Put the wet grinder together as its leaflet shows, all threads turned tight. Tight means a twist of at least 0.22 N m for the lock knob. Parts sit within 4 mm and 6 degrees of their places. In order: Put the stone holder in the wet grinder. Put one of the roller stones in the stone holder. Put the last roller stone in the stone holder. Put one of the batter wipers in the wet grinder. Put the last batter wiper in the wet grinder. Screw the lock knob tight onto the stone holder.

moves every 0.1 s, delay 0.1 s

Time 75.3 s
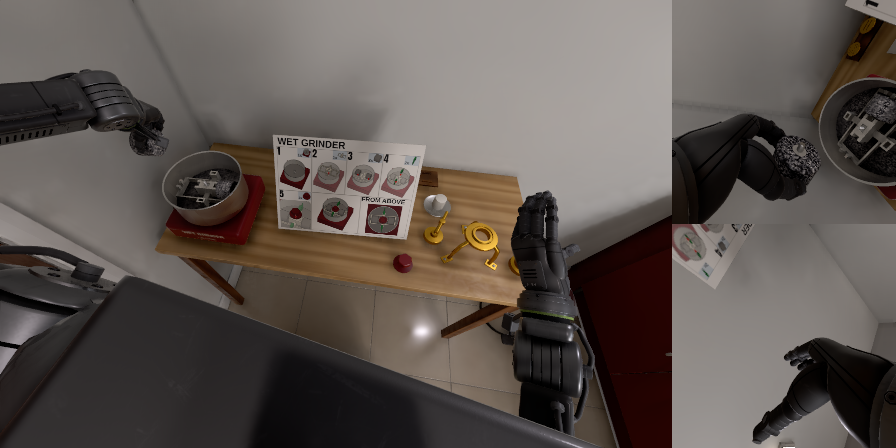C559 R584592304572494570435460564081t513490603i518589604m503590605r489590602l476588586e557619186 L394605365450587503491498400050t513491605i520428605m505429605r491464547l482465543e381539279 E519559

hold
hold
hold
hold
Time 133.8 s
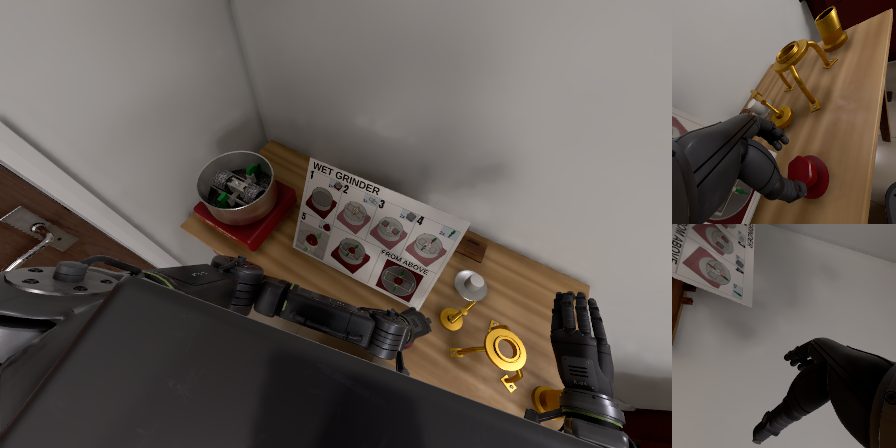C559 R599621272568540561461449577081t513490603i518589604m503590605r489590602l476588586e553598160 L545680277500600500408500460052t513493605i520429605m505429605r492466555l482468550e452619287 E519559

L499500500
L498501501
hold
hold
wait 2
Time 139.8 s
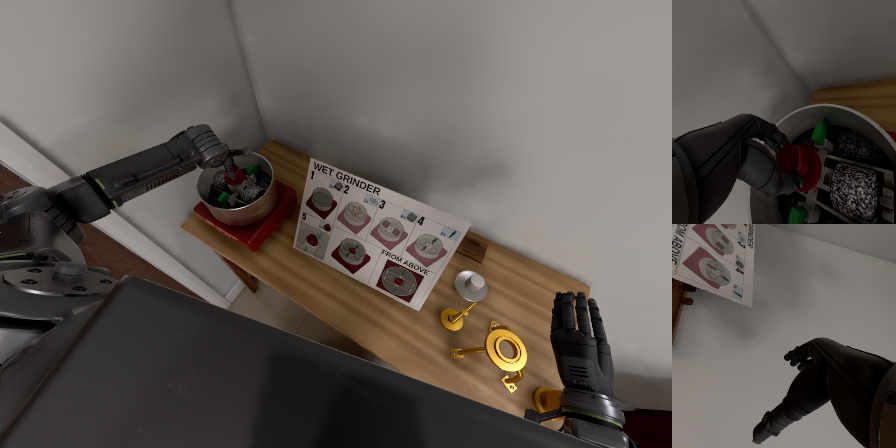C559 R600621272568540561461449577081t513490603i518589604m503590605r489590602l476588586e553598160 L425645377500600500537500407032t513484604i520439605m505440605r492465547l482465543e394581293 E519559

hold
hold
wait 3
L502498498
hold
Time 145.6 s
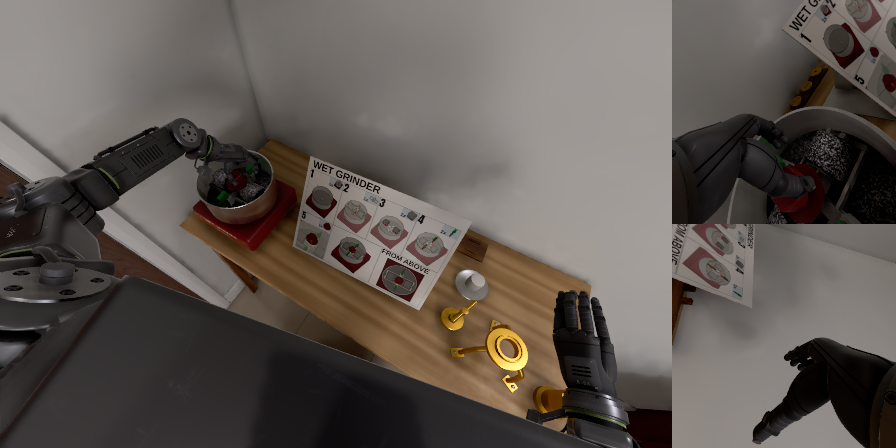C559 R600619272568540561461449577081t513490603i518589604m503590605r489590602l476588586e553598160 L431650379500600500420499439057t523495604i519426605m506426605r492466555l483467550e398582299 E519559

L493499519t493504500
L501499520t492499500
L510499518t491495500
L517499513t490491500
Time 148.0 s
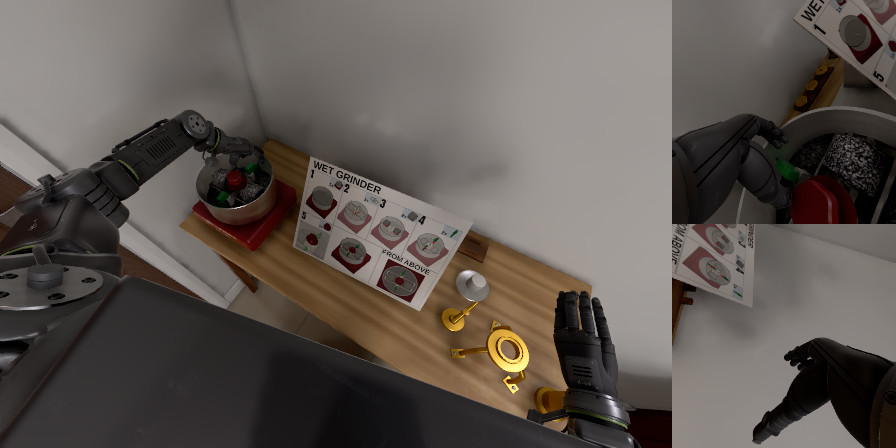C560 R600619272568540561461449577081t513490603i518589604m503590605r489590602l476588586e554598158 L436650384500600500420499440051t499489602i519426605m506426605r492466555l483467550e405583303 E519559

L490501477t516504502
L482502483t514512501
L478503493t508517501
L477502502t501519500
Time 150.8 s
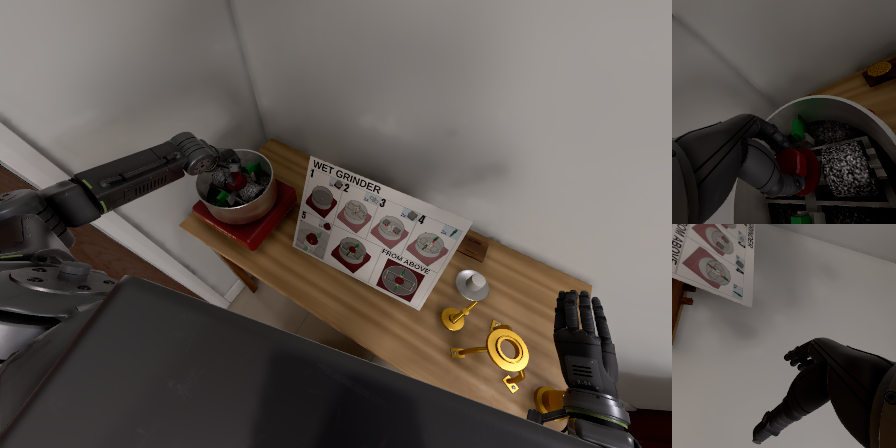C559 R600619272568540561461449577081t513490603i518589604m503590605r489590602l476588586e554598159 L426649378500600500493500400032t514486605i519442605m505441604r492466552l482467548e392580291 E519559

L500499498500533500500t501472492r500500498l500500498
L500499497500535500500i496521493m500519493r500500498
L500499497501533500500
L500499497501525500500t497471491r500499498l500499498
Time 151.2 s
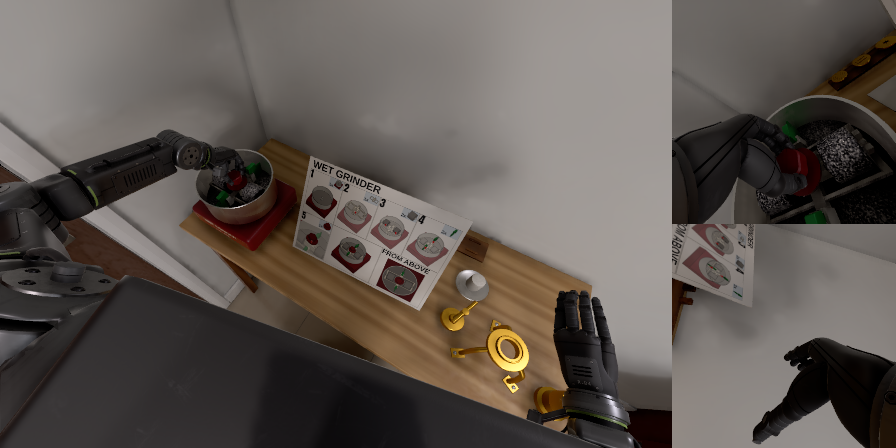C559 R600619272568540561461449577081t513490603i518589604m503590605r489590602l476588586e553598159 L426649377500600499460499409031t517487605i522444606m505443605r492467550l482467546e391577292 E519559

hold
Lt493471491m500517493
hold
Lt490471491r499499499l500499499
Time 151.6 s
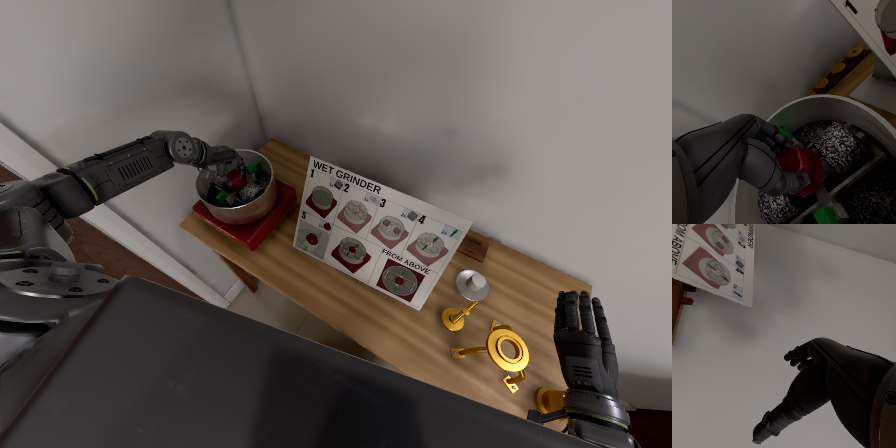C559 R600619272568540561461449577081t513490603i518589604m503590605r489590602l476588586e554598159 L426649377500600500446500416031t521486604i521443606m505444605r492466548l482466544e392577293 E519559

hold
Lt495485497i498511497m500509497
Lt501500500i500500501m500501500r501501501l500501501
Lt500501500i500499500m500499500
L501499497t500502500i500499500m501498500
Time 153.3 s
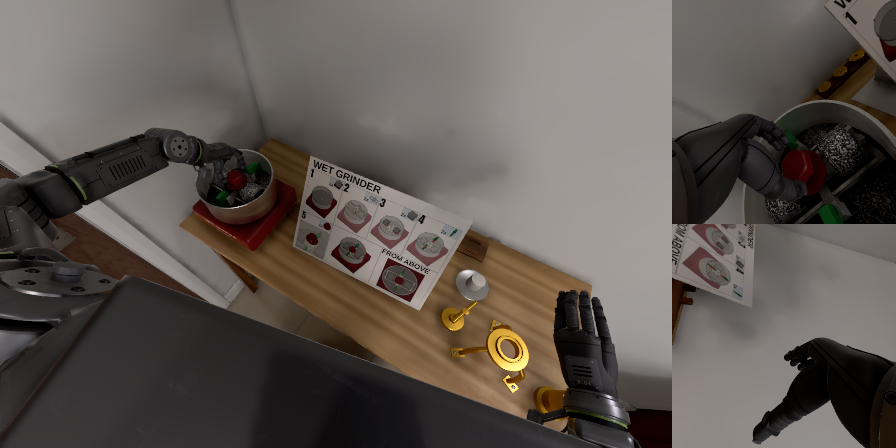C559 R600619272568540561461449577081t513490603i518589604m503590605r489590602l476588586e554598159 L426645377501600506447505415051t513492604i520429606m505429605r492466555l481466548e390575292 E519559

L498486481518490493500r500500501
L502487478517491492500e483494468
L505487477516491491500e486509462
L503486476514490491500e490524453
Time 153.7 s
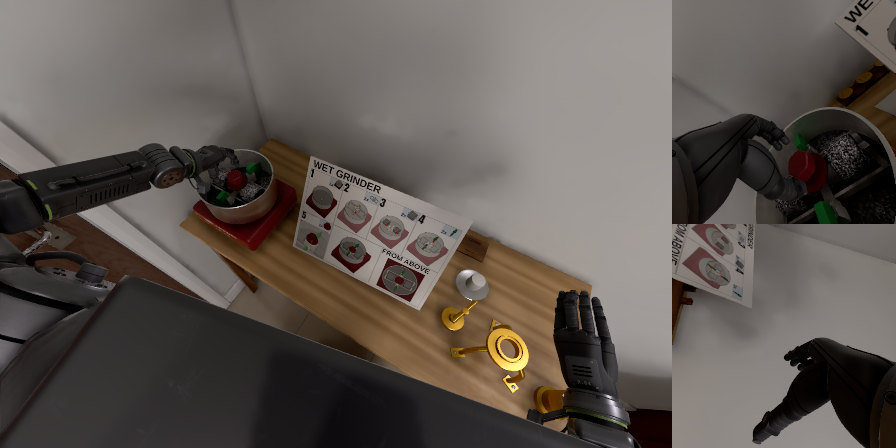C559 R600619272568540561461449577081t513490603i518589604m503590605r489590602l476588586e554598159 L425641372505597525458525413051t513492604i520429606m505429605r492466556l482467550e384569284 E519559

L497485476514487491500e494535445
L492485475514485491500e501545436
L489485473515483492500
L489486475513484494500
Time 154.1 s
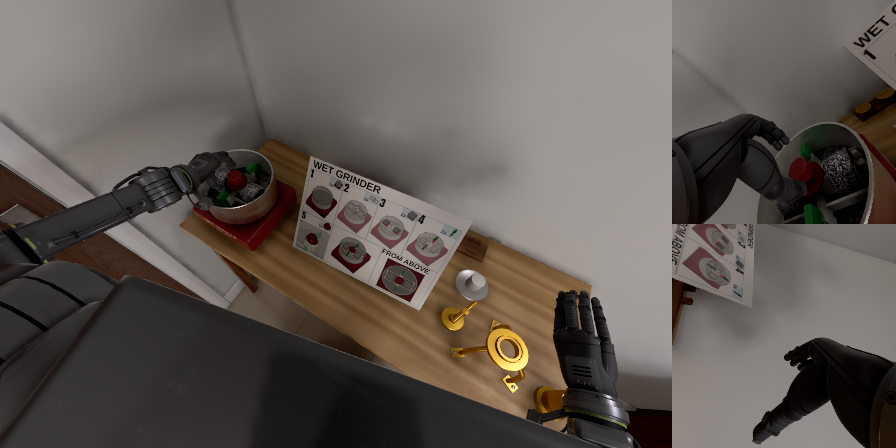C559 R600619272568540561461449577081t513490603i518589604m503590605r489590602l476588586e554598160 L426636365511591540472542413051t513492604i520429606m505429605r492466556l482467550e382578269 E519559

L491489480511486496500
L494494487507490498500
hold
hold
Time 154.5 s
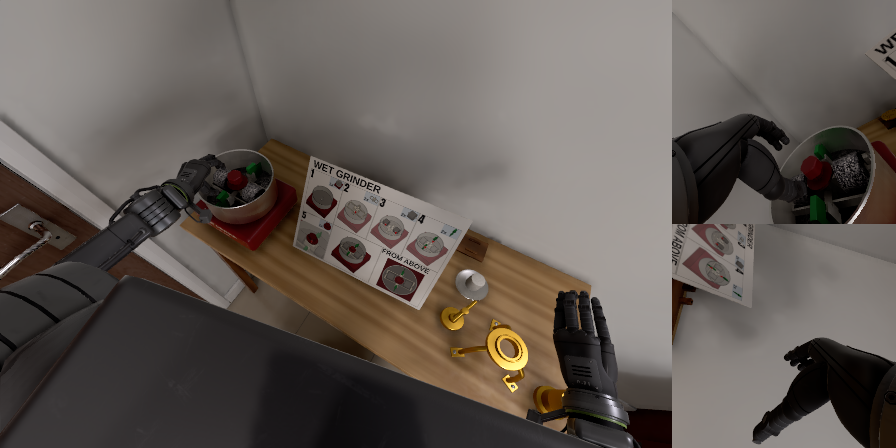C559 R600619272568540561461449577081t513490603i518589604m503590605r489590602l476588586e554598160 L423633360508585552486552416051t513492604i520429606m505429605r492466556l482467550e386591252 E519559

hold
hold
hold
hold
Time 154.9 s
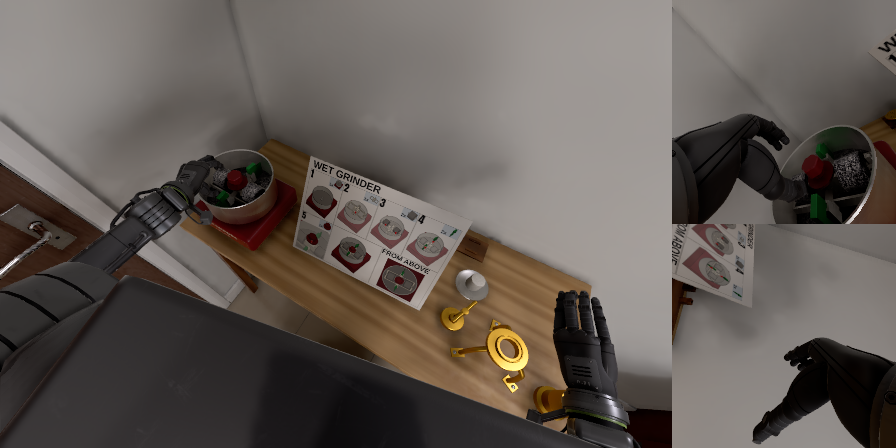C559 R600619272568540561461449577081t513490603i518589604m503590605r489590602l476588586e554598160 L423633359508585552487553416051t513492604i520429606m505429605r492466556l482467550e388593250 E519559

hold
hold
hold
hold
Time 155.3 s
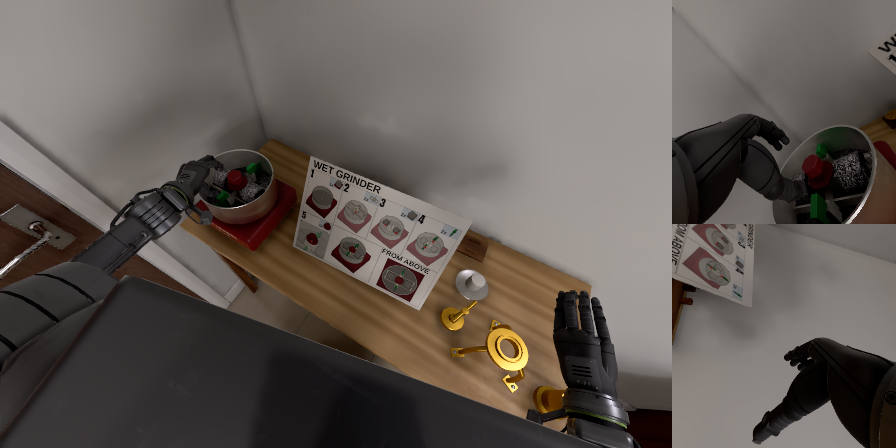C559 R600619272568540561461449577081t513490603i518589604m503590605r489590602l476588586e554598160 L423633359508585552487553416051t513492604i520429606m505429605r492466556l482467550e388593250 E519559

hold
hold
hold
hold
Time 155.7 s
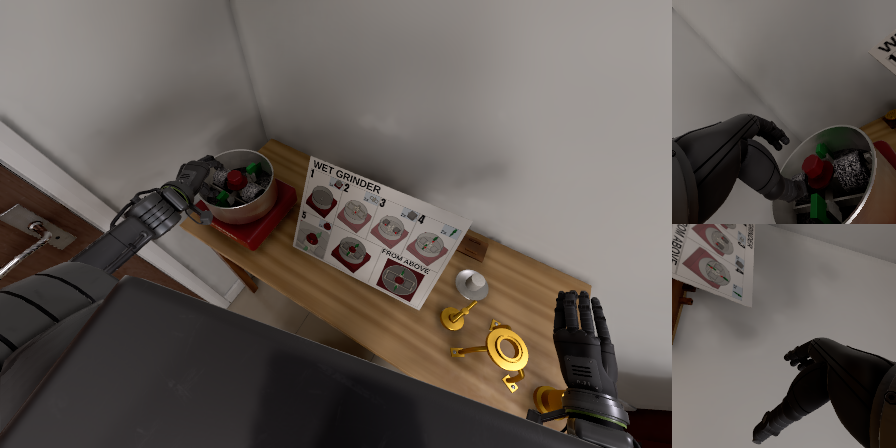C559 R600619272568540561461449577081t513490603i518589604m503590605r489590602l476588586e554598160 L423633359508585552487553416051t513492604i520429606m505429605r492466556l482467550e388593250 E519559

done
